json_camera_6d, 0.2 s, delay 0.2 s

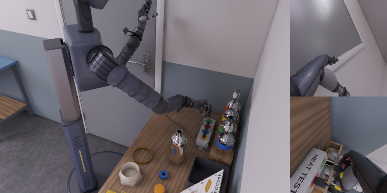R 411 115 1378, 69 67 -28, 67 -44 59, 5, tips 17 32 107, 18 59 108, 7 44 63, -10 43 57, -22 42 51. L 39 -507 1249, 77 -50 -40, 34 85 -41, 96, tips 15 12 123, 21 -106 124, 4 -106 125, -13 -107 122, -28 -104 102. Base. Camera 987, 0 -82 -57
{"right": {"position": [0.411, 0.115, 1.378], "rotation": [-0.275, 0.595, 0.755, 0.671, -0.443, 0.594], "gripper": 0.005, "thumb": [0.017, 0.032, 0.107], "index": [0.018, 0.059, 0.108], "middle": [0.007, 0.044, 0.063], "ring": [-0.010, 0.043, 0.057], "little": [-0.022, 0.042, 0.051]}, "left": {"position": [0.039, -0.507, 1.249], "rotation": [-0.544, -0.175, -0.821, 0.343, 0.847, -0.407], "gripper": 0.096, "thumb": [0.015, 0.012, 0.123], "index": [0.021, -0.106, 0.124], "middle": [0.004, -0.106, 0.125], "ring": [-0.013, -0.107, 0.122], "little": [-0.028, -0.104, 0.102]}, "base": [0.000, 0.000, 0.000]}

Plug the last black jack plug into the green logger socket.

{"right": {"position": [0.421, 0.131, 1.383], "rotation": [-0.276, 0.596, 0.754, 0.669, -0.444, 0.596], "gripper": 0.000, "thumb": [0.018, 0.035, 0.105], "index": [0.019, 0.054, 0.106], "middle": [0.007, 0.045, 0.063], "ring": [-0.010, 0.043, 0.057], "little": [-0.022, 0.042, 0.051]}, "left": {"position": [0.039, -0.507, 1.249], "rotation": [-0.544, -0.175, -0.821, 0.343, 0.846, -0.408], "gripper": 0.096, "thumb": [0.015, 0.012, 0.123], "index": [0.021, -0.106, 0.124], "middle": [0.004, -0.106, 0.125], "ring": [-0.013, -0.107, 0.122], "little": [-0.028, -0.104, 0.102]}, "base": [0.000, 0.000, 0.000]}
